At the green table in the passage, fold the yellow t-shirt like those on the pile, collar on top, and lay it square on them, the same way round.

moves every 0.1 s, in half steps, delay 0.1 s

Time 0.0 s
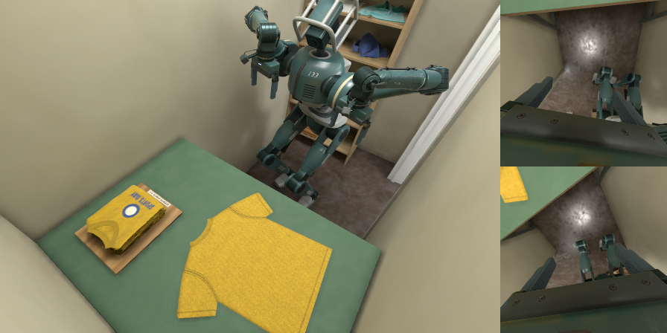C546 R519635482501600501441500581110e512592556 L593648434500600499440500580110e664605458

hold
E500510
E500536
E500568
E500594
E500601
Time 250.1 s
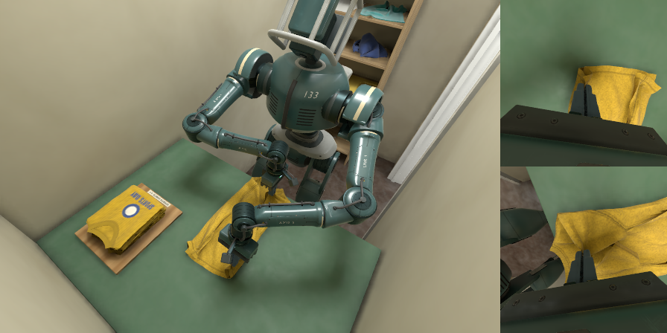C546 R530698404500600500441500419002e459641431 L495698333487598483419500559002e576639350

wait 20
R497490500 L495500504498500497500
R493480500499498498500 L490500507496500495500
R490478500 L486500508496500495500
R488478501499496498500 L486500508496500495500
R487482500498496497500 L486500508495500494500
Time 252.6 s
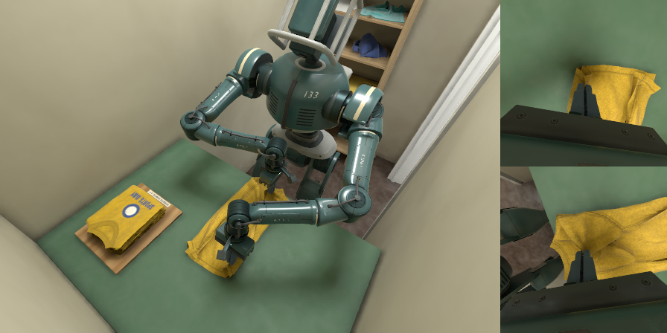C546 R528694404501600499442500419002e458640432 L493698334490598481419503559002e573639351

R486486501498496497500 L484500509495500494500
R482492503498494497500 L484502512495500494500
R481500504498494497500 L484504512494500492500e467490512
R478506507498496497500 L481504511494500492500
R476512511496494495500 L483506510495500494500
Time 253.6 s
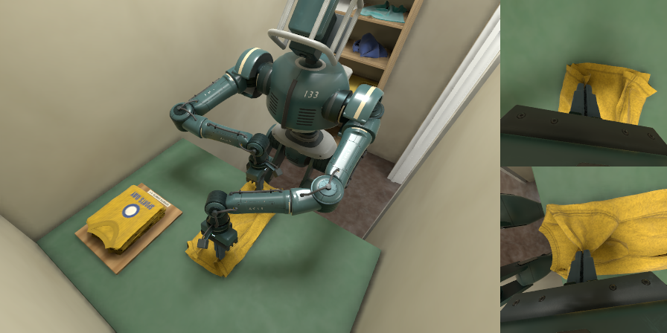C546 R518696406509599494450500413002e446640444 L484702340503596472421519558002e557638358

R488518504499498496500 L488516507496500495500
R490518503498498497500 L489516506496500495500
R494516502498498497500 L491514504
R496508501 L495508504499500498500
hold
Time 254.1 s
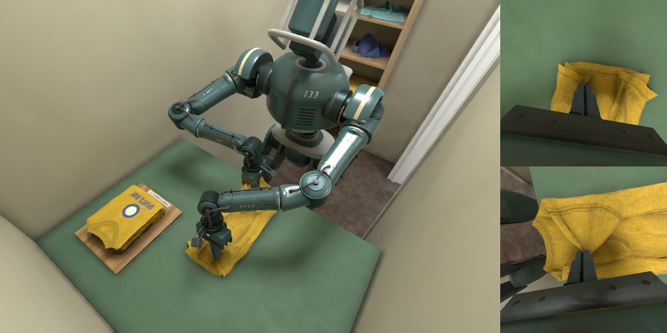C546 R515700407513599493452500412002e443642450 L481706341507595469422524557002e551639363

R500500500
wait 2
R497502500500498500500 L497500500499502498500
R494504499499498498500 L494502499499506498500
R493508500499498498500 L491502502499508498500
R493508500499496498500 L492504503499508498500
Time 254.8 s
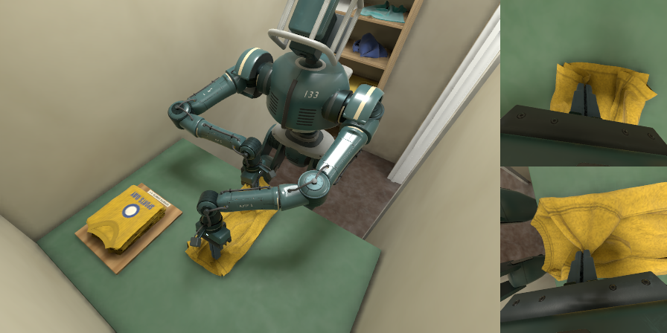C546 R514701407513599493453500412002e443642451 L480706341507595468423525559002e550640364

R492508499499496498500 L492504503498508497500
R492508499499496498500 L491502502498508497500
R493508498 L491502502499508498500
R494506499499498498500 L494502502500506500500
R497502500 L497502502500504500500
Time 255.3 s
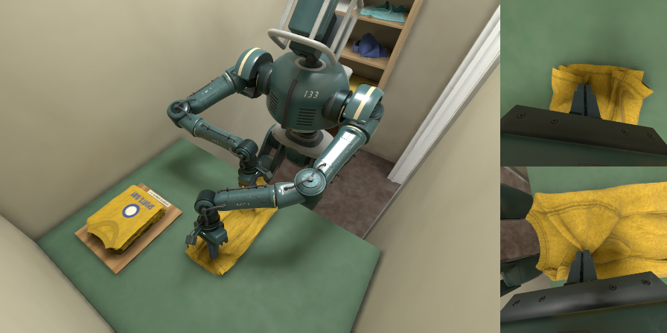C546 R512703407515599493455500411002e442643453 L478707342506594467428528564002e548640366

hold
hold
hold
hold
R500500500500500500520 L500500500500500500520
hold
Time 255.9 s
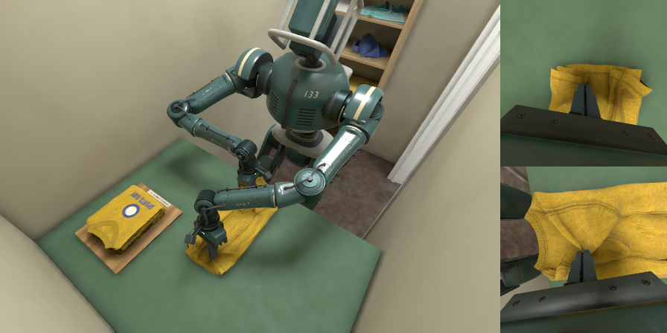C546 R512703407516598492456500410002e441643454 L478707342506594467429527565002e548640366

hold
hold
hold
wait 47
R498494501 L497490502501502502500
R497482502 L494474505505504504500
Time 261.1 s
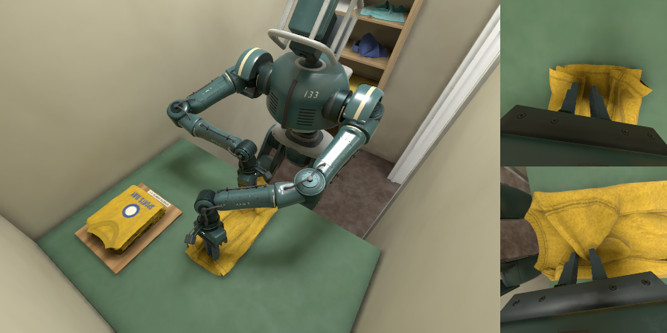C546 R512703407516598492456500410022e441643454 L478707342506594467429528565022e548640366

R496472501500502503500 L494464505506506505500
R496470501 L497468502506510505500
R494472499502502503500 L502472499508514504500
R490474497502504503500 L505474496507516502500
R485474493 L506476495508516501500
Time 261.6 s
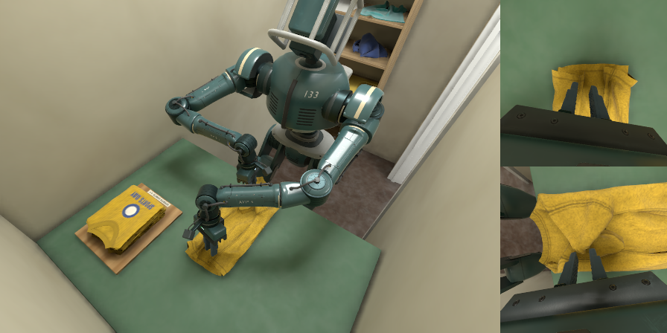C546 R510697407514599492455499411022e440639453 L476699343499596472434521572022e551637362

R479472488501504502500 L508480494510516503500
R473474483502504503500e493472500 L510482493510518503500e522486479
R467476479502504503500 L511484492508520501500
R463480477502504503500 L508488491508520501500
R462486476502504503500 L507494492508520501500
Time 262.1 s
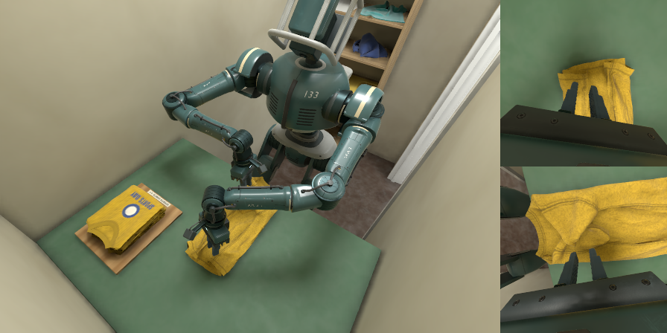C546 R504689403511599494451500413022e439634453 L479694341493598480447513583022e557634357

R464492475502504503500 L508496491506522498500
R465498473 L510498493506524498500
R465500473500502503500 L508498491506522498500
R463500470500504503500 L508498491506522495500
R463500467 L508496491506524495500
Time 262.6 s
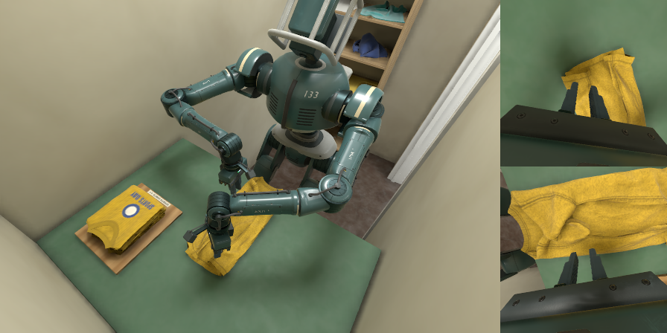C546 R494688396508600495449500414022e438631454 L481693339491599488465508593022e560634355

R465502466501502502500 L510496493506526498500
R464502465501502502500 L510498493506526498500
R465500463500504500500 L508500494506524498500
R465500463500504500500 L507498492505524496500
R465502463 L507498492505524496500
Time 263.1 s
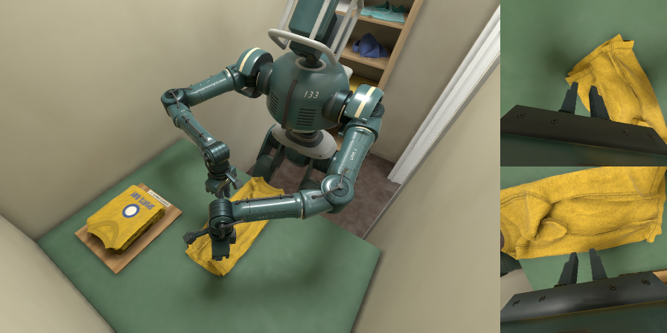C546 R485688387507600496446500416022e439631452 L484692337492600496488503599022e561633355

R465502463500502503500 L505498496506524498500
R467502462500504503500 L503500498506524498500
R467502462 L503500498505524496500
R469502465501502502500e512490479 L503500498503524498500
R471502467 L502502499500524500500
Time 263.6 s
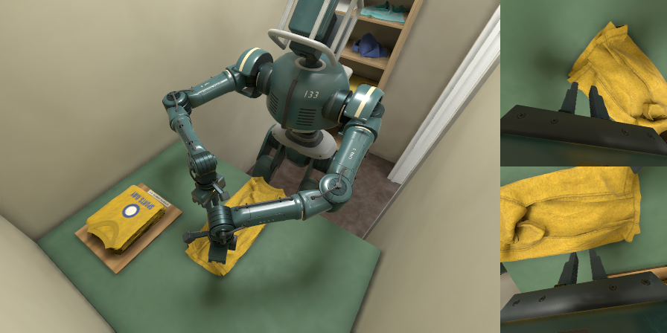C546 R475688376506600496444500417022e441630448 L485692336495600503512497599022e560633355

R472504466500502500500 L502502499498524501500
R475508466 L502504499498524501500
R478508467500502503500 L502504499497522500500
R478508467500502503500 L500506497497520500500
R479510468 L499506498500520500500
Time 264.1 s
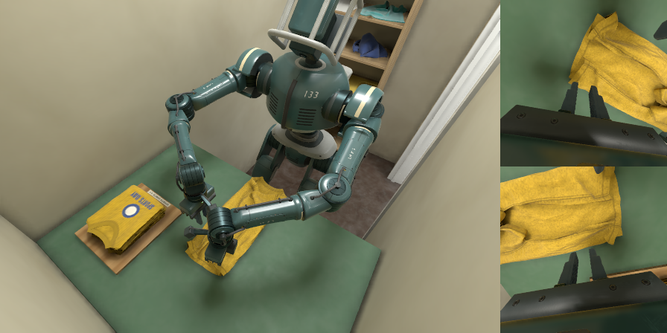C546 R468690367505600497443500418022e445630442 L485692335496600504534498594022e559633355

R480512470500502500500 L500506500500520500500
R480510470 L500506500498518501500
R483510470 L500506500498516501500e502496499
R485510473500502503500 L500506500498516501500
R487510475 L499504498498516501500
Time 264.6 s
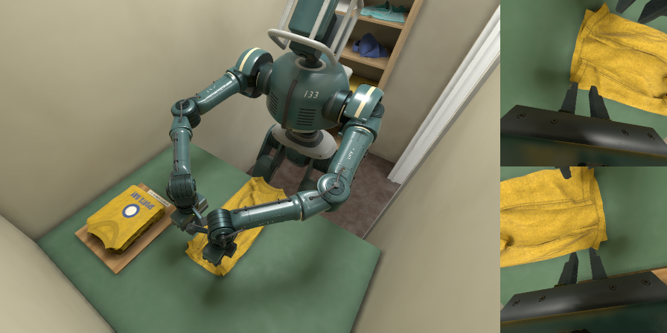C546 R463693359505600497442500419022e451631435 L485694335496600503550499587022e559633356

R487510475 L500506500500514500500
R491508482 L500504500500510500500
L500502500
R499500498500500500500 L500500500500502500500
hold
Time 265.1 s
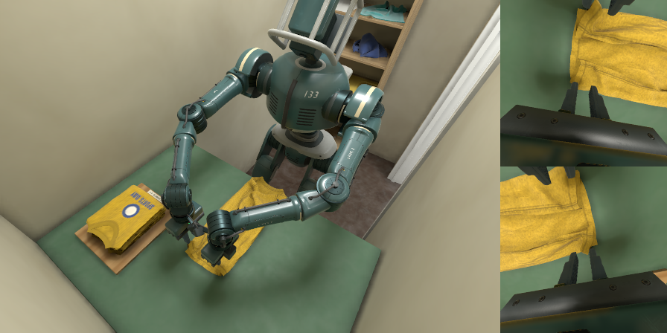C546 R460695353504600497441500419022e457631430 L485695335496600503559500581022e559633356

hold
R500508500500500500513 L500508500500500500513
R498516501 L502518499499500498500
R501524502501500502500 L502526496
R500528500 L502526496499500498500
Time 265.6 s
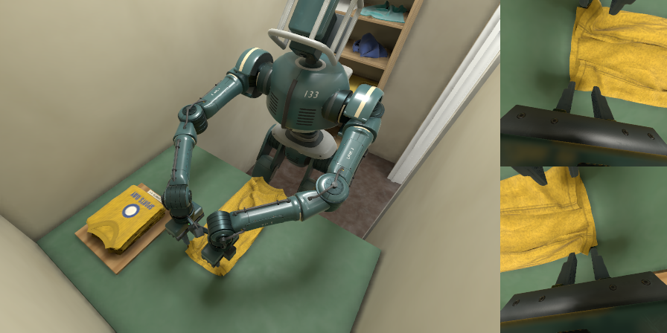C546 R460697353504600497441500419031e457632430 L486697335497600503559500580035e558634356

R500530500501502502500 L502528496497500500500
R500532500502502503500 L503532498497500500500
R500532500 L503532498499500498500
R500528500501500502500 L502528496499500498500
R500524500 L500524497
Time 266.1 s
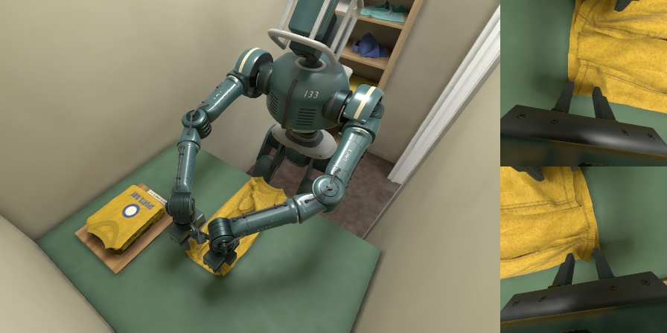C546 R460705354502600498440500420035e461636429 L486705334498600502559500580035e557638358

R500520500 L502520499499500498500
R500510500 L502512499
R500502500
hold
hold
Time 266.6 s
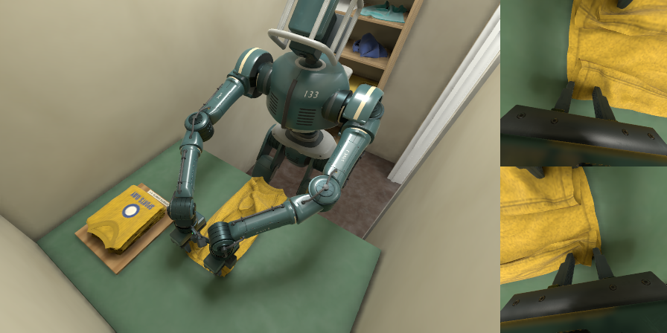C546 R460709354502600499440500420035e462638428 L487709334499600501560500580035e556640360

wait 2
R500502500 L500502500
R500506500 L500504500
R500508500 L500506500
R500508500 L500508500
R500506500 L500508500
R500508500
